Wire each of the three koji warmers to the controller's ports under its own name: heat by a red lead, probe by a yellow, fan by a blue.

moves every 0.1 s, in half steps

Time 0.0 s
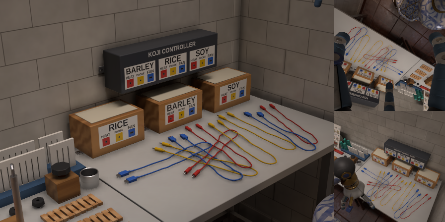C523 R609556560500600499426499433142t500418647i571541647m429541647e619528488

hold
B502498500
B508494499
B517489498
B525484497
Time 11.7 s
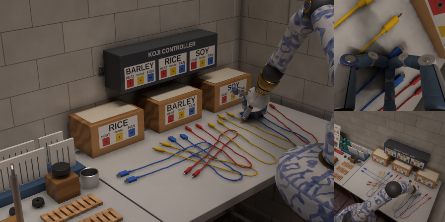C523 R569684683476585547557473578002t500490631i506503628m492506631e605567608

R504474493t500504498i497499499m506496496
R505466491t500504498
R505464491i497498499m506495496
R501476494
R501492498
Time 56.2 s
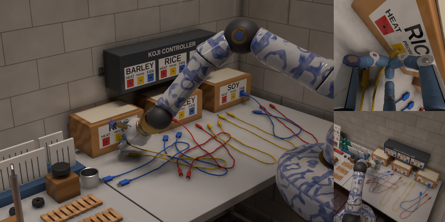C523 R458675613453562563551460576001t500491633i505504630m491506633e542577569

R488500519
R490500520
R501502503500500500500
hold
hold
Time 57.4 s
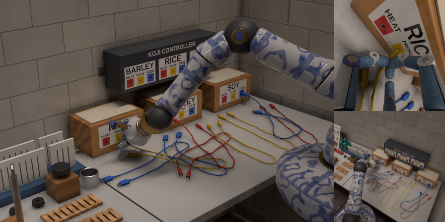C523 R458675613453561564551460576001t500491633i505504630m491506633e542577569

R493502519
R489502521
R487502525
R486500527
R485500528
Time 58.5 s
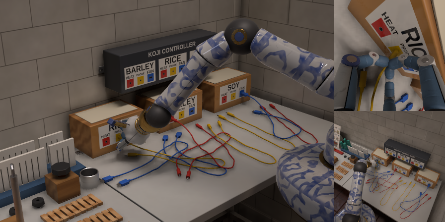C523 R457675614453561563551460576001t500491632i504504629m490506632e542578570

R501504510
R503504507
R505504503
R506504501
hold
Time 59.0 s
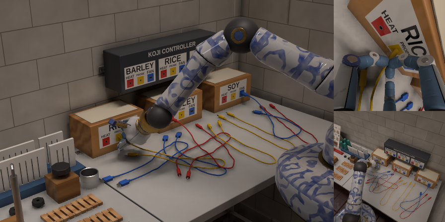C523 R457675614453561564552460576001t500491633i505504630m491506633e542577569

hold
R500500500500500500500
hold
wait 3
R503502499t500509493i493495494m511492490
R506504499t500501497i500499499m504496496
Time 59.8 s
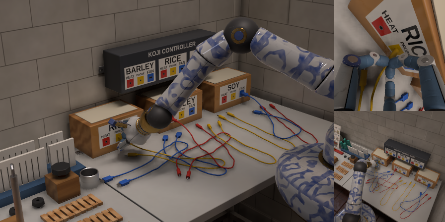C523 R457675614453561564552460576001t500492633i505504630m491506633e542577569

Rt500495499i507503502m497500499
Rt500494499i508504502m495501499
Rt500494500m494501500
R501500498
Rt500499500i502501501m499501500
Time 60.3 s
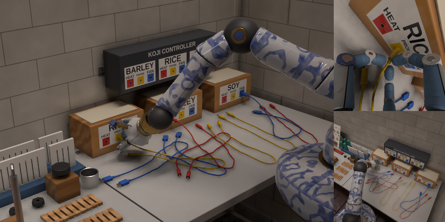C523 R458675613453561564552460576014t500485632i513507632m487507632e542577569

hold
Rt500501500m501500500
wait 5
R501500503
hold
hold
hold
R510480487500502500500t500497500i503501500m497502500
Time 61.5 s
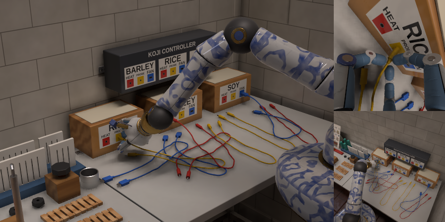C523 R458675614453561564552460576013t500485632i513508633m488507632e542577569

R526460476498506499500
R557450484495516497500t500497500
R588458503491524495500i501501500
R605474528488532493500
R609490548485536493500
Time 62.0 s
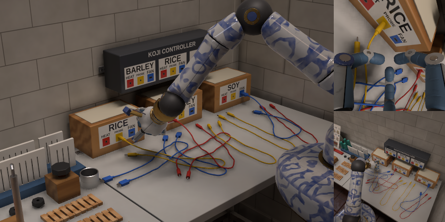C523 R475666613465565567562463569020t500482632i516509633m485509632e550563568

R607500564484538492500
R601504572485538493500
R593504581484538495500
R585502590484538495500
R578504598485538498500
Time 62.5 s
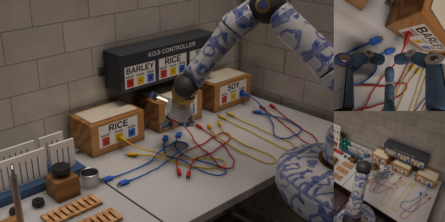C523 R501666632491576564581468550020t500482632i516509633m485509632e560559577

R574510600485536498500
R573526595484536499500
R570544581486532500500
R552550553492522502500
R534546528497514501500
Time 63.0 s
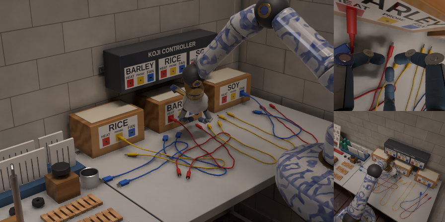C523 R520675654508584554592473528020t500482632i516509633m485509632e566566591

R517526511
R505510503500502500500
hold
hold
R498498499
hold
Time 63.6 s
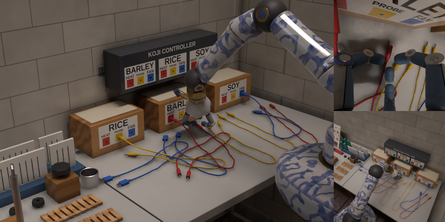C523 R522678655510584554593473525020t500482632i516509633m485509632e565568592

R499500502500502500500t500494500i505503500m495503500
R501502506500506500500t500491500i508505500m492504500
R502504508500510500500i507504500
R503504511500512500500t500495500
R503504511500512500500
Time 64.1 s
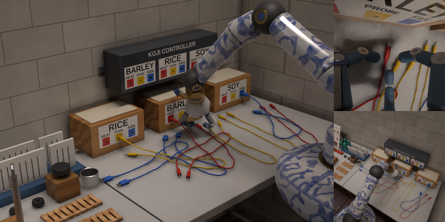C523 R522679656513584553594473521036t500474632i522513633m478513632e564571593

R503504511501510498500t500498500
R504504509503510499500t500499500
R501502510502512501500t500501500
R503502511500512500500t500501500
R503504511501510498500
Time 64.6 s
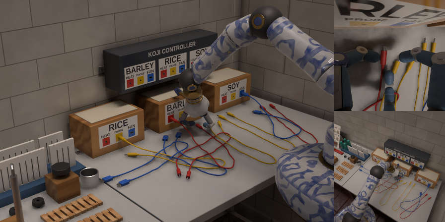C523 R523680659519583552596472509038t500473632i523513633m477513632e563574595

R502506508501510498500
R500508507500508500500
R500508507500506500500
R500508504
R500510500
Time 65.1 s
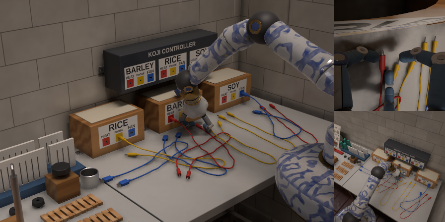C523 R523682661523583551596472503038t500473632i523513633m477513632e561578596

R500508500
R502506501
R500506500
R500508500
R500500500
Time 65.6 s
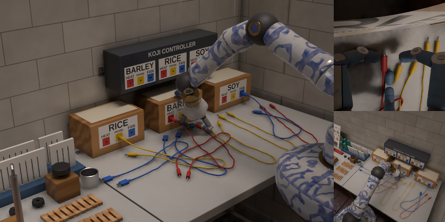C523 R523683661522583551596472503037t500474632i523513633m477513632e561579596

R502498501t500499501
hold
Rt500499501
hold
hold
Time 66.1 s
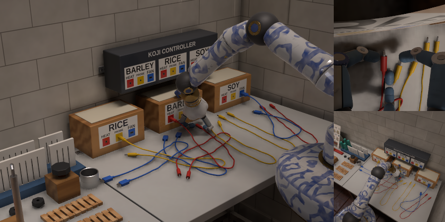C523 R523683661523583551596472503038t500473633i523513633m477513632e561579596

hold
R497502498503486499500
R493502496503474499500t500502500i499499500m501499500
R492502490501466498500t500502499i497498499m503499499
R492504490500466500500t500504498i495497497m505497498
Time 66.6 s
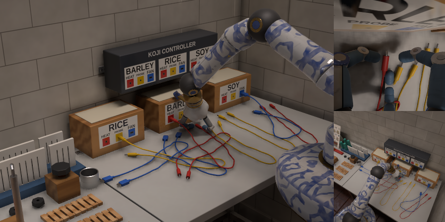C523 R522683661516582554595472514036t500474633i523513633m477513632e562576595

R495506490500466500500t500504498i494497497m506497497
R496508488500464500500t500502499i496498498m503498498
R497508489501466498500t500502500i496498499m504498499
R497510489499466497500t500500501i498499500m501499500
R497512489499464497500t500502501i497498500m503498500
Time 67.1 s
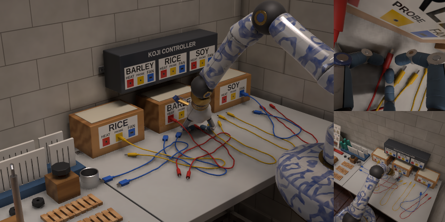C523 R520684658497582557585472545022t500481629i516509630m484510630e565570593

R497512489501464498500t500502501i497498500m503498500
R496514491501466498500i496498499m503498499
R496516491499468497500t500501501i496498499m503497500
R499514494499478497500t500500501m503497500
Rt500500502i497498500
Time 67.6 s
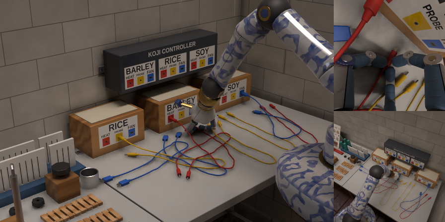C523 R519684656482583553569472567011t500487628i512507629m489508629e567567593

R500512500t500500502m502497500
hold
hold
hold
Rt500500502m500497501
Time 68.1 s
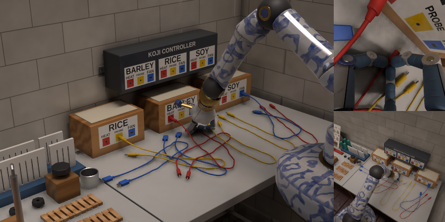C523 R518685656481583553569472567008t500488629i510506629m491508629e568567593

R502510501502498497500
R503504502i499499501
R504498500t500500501i498499500m501497499
R508488495t500501501i497499500m502497499
R512478488t500503500i496498499m503497498
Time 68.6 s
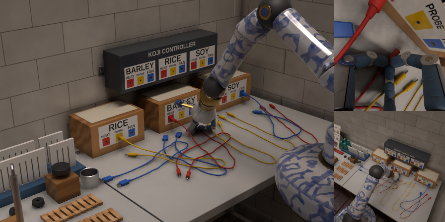C523 R519684655482583553568471568006t500488631i509505629m491506630e568566592

R514466485t500504499m504497498
R514464485t500502499i499499500m502498499
R508476491t500503499i499499500m503497498
Rt500504498i497498499m505496497
R500500500
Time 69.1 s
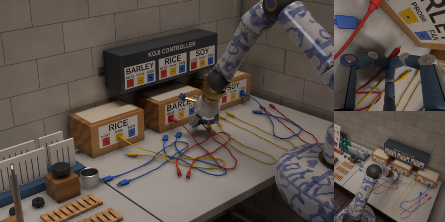C523 R522677652482582554568471568002t500490632i506503629m491506631e571560589

Rt500505497i497498498m506496496
Ri497498498
hold
hold
R501500498
hold
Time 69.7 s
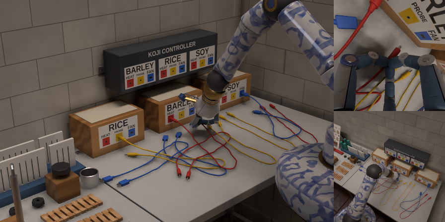C523 R522677652482582554568471568002t500490632i505503629m492506631e570560589

hold
hold
R487480494502494501500t500506496i495497497m508494494
R472458488502486501500
R457436471502476501500
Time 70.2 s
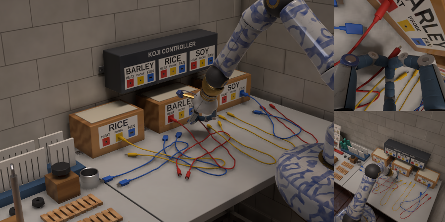C523 R518672650478582553563470572002t500490632i505503629m492506632e571557587

R448426454502470501500t500507496i495497497
R447422437503466502500i494497496m509494493
R449426431503466502500
R444428430502466504500t500509494i493496495m511493492
R439432439502468504500i491495494m512492491
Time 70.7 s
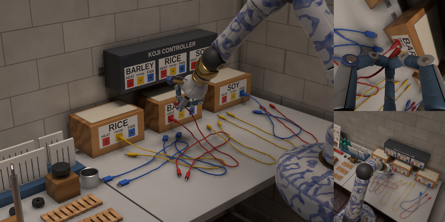C523 R505654635463580547542469585001t500490632i505503629m492506632e577546576

R430430450502468504500t500510493i491494493m513492490
R423432462501470503500m513491489
R413432474501482503500t500510493i492495494m512492490
R409438488502500504500i490494493m513491489
R410460505502524504500
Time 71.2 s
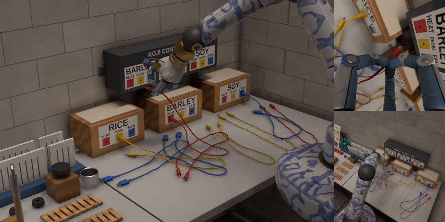C523 R483636626453578541527469591001t500491633i505503630m492506633e579546578

R420482523502542504500t500511493
R442500530501542503500t500511492
R466510528502532501500
R487508518
R496502507503506502500
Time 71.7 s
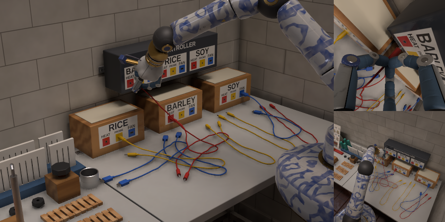C523 R470635632466577553552468580001t500491633i505503630m492506633e564556578

R501498503502502501500t500508494i493496495m510493492
hold
hold
R499500502503496502500
R498500503505492503500
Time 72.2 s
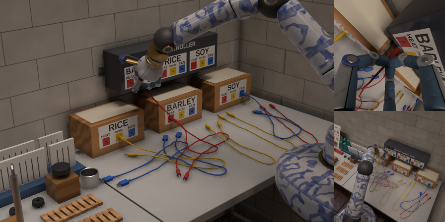C523 R470635632464576554551467580001t500491633i505503630m492506633e564555577

R497500505505490503500
R499502506505490503500
R496500507
R494500510
R492500509
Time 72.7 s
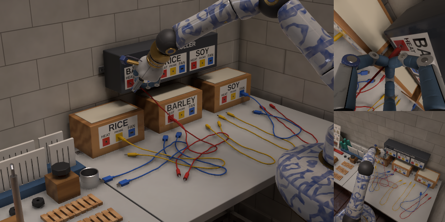C523 R468635634460574554547466581001t500491633i505503630m492506633e564555578

R492500509
hold
Rt500509493i492495494m512493490
Rt500510493i491495493m513492490
Rt500511492i490494492m514491488
hold
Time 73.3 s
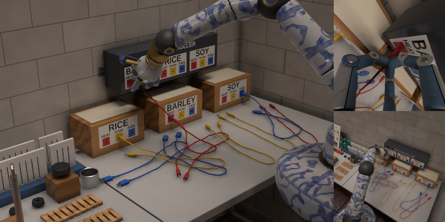C523 R468635635460574554547466581001t500491633i505503630m492506633e564556579

hold
hold
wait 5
R498498503503498502500
R494498506509498508500
R492498509512500512500
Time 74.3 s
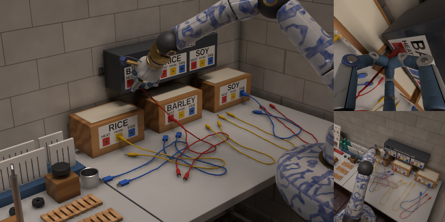C523 R467635635457570556548465580001t500491633i504503630m491505633e564556578

R492498509509500508500
R490500513
R491500515
R489500517
R489500517
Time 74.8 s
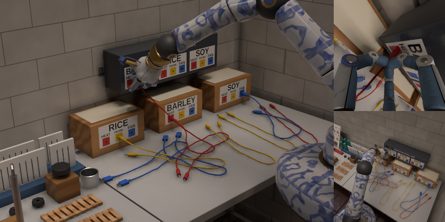C523 R466635636456568558549464580001t500490633i504502630m491505633e562556576

R489500517
R487500518501500503500
R485500521
R483500524
R498502503500500500500
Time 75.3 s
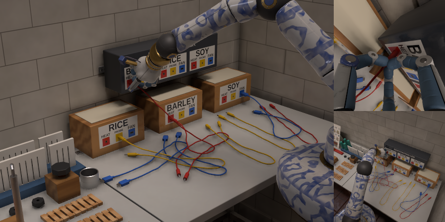C523 R466635637455568558549464580001t500489632i503502629m489504633e562557577

hold
hold
hold
hold
hold
R501500503
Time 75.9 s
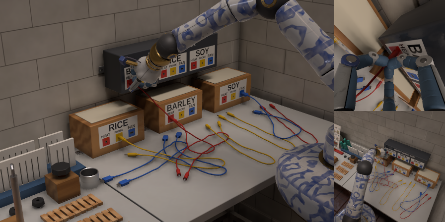C523 R466635637455568558548464580001t500490633i503502629m490505633e562556577

R504500500502502501500
R507500497
R506500494500500500500t500510493i493495494m514493490
Rt500509494i494496495m512493491
Rt500510493i492495494m513492490
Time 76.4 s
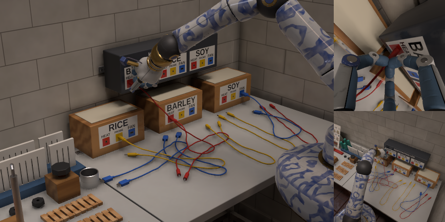C523 R467635636455568558549464579000t500491633i504503631m492506634e563555576

Rt500511492i490494492m514491488
Rt500512491m515490487
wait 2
Rt500508493i494496494m510493490
Rt500500497i502501499m502497496
Rt500495499i507504502m496501499
Rt500494499i508504502m495501499
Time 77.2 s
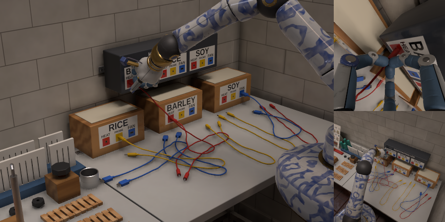C523 R467635636455568558549464579005t500489632i508505631m491506632e563555576

Rt500494501m494502500
Rt500498500m497501500
hold
Rt500501500
R501498498
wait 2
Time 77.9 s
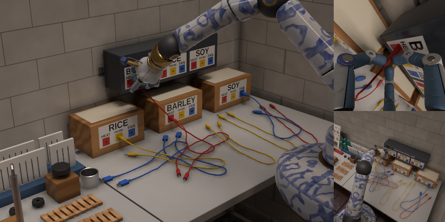C523 R467635636455568558549464579014t500486633i513507633m487507632e563555575

hold
R516494482t500497500i503502500m498501500
R537486464498502499500t500496500m498502500
R566482458497504498500t500497500
R590488469495506497500
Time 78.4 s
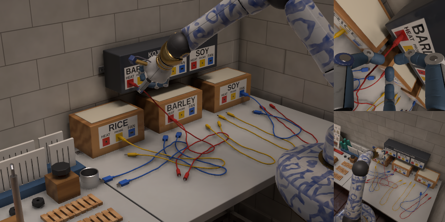C523 R477632629456569558550465579019t500482633i515509633m485509632e568548571

R608500496494510494500m499500500
R613512523493512493500
R610520542493512493500
R612522548491512495500
R607522552491512495500
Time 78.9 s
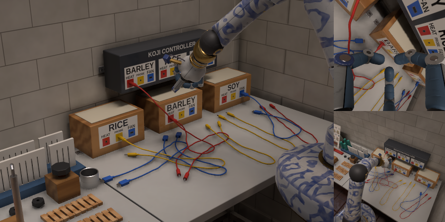C523 R503636635464573558556467576020t500482633i516509633m484509632e581539568

R604522557491512495500
R600522562491510495500
R599520568491510495500
R597520572491510495500
R595522575493512496500
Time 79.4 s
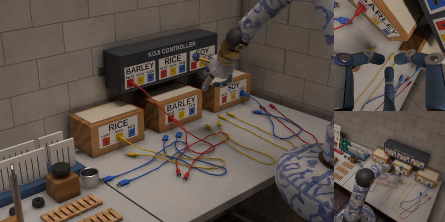C523 R532642654474579555562470573020t500482633i516509633m484509632e591539574

R590528575493512496500
R581538574493510496500
R562566567493508496500
R536590555495508497500
R510606541497506498500e436560550
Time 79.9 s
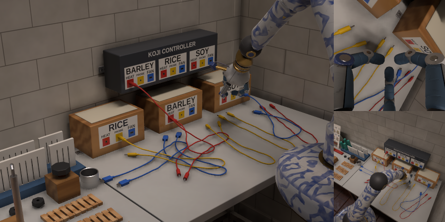C523 R549659671481583552567473569020t500482633i516509633m484509632e596548590

R494608532498504499500
R489588521
R490560513501502498500
R491528506
R496508502500500500500
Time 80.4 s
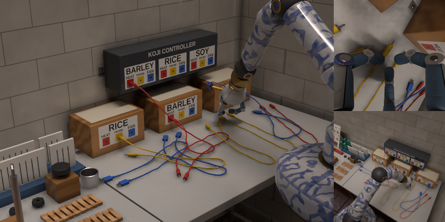C523 R547676675482584552568473568020t500482633i516509633m484509632e578561595

hold
hold
Rt500497500i502501500m498502500
R498502503500502500500t500496500i503502500m497502500
R499504506500506500500i503502500m497502500
